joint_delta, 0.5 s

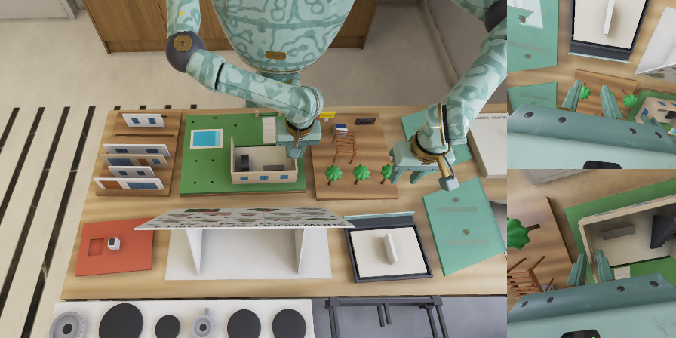R joints 71 -4 -95 74 -141 97 42, 401 82 77, 0 0 -100, 16 -99 0, 20. L joints 84 54 -92 88 -124 96 12, 500 338 172, 0 0 -100, 11 -99 0, 36. Torso joints 408. Base. Camera 915 48 878, -49 -8 -87, -13 99 -2

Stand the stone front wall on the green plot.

R567581507619536542463500 L500500500500500500501500 B500500500
